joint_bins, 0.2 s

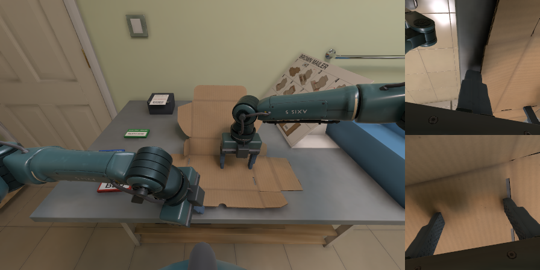R joints 104 28 -114 95 -79 72 -115, 473 -113 15, 1 0 -100, -3 -100 0, 84. L joints 76 34 -85 133 -113 76 -4, 317 9 24, 16 -37 -92, 95 -18 24, 0. Torso joints 296. Base. Head 0 38. Camera 113 0 418, 79 0 -61, 0 -100 0

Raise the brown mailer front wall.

128 128 128 128 128 128 128 195 129 128 125 135 113 129 126 0 128 128 128 128 128 128
